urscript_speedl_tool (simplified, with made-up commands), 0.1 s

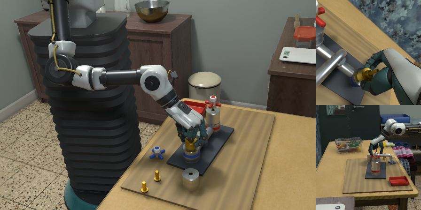R 62 592 798, 0 100 -1, 90 0 -44, 30, tips 15 24 124, 24 69 125, 6 69 125, -10 42 56, -22 41 51. Base. Camera 682, -3 50 87, 100 7 0

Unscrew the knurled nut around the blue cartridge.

speedl(in_tool([-0.003, 0.002, -0.002, 0.03, 0.00, -1.50]), a=5)
rq_move(214)
set_thumb([0.000, 0.000, 0.000])
set_index([0.000, 0.000, 0.000])
set_middle([0.000, 0.000, 0.000])
set_ring([0.000, 0.000, 0.000])
set_little([0.000, 0.000, 0.000])
set_base([0.000, 0.000, 0.00])
